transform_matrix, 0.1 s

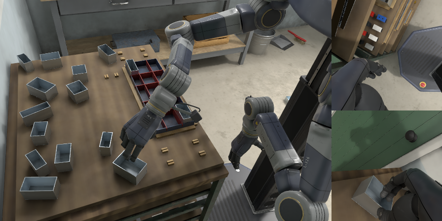R 563 122 962, 29 -3 -96, 64 75 17, 18, tips 15 30 124, 23 63 125, 7 63 125, -10 40 66, -22 39 60. L 140 89 820, -60 23 -76, -75 15 64, 96, tips 15 12 123, 21 -106 124, 4 -106 125, -13 -107 122, -28 -104 102. Base. Camera 599 569 1576, -18 -69 -70, -98 19 6
right matrix: -0.715 0.639 0.285 0.563 0.659 0.751 -0.030 0.122 -0.233 0.167 -0.958 0.962; gripper: 0.018; thumb: 0.015 0.030 0.124; index: 0.023 0.063 0.125; middle: 0.007 0.063 0.125; ring: -0.010 0.040 0.066; little: -0.022 0.039 0.060
left matrix: -0.260 -0.755 -0.602 0.140 -0.962 0.149 0.228 0.089 -0.082 0.639 -0.765 0.820; gripper: 0.096; thumb: 0.015 0.012 0.123; index: 0.021 -0.106 0.124; middle: 0.004 -0.106 0.125; ring: -0.013 -0.107 0.122; little: -0.028 -0.104 0.102
base: 0.000 0.000 0.000

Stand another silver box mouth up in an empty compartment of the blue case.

right matrix: -0.722 0.634 0.279 0.561 0.655 0.755 -0.022 0.122 -0.224 0.167 -0.960 0.947; gripper: 0.009; thumb: 0.015 0.034 0.124; index: 0.023 0.058 0.125; middle: 0.007 0.058 0.125; ring: -0.010 0.041 0.065
left matrix: -0.260 -0.755 -0.603 0.140 -0.962 0.149 0.228 0.089 -0.082 0.639 -0.765 0.820
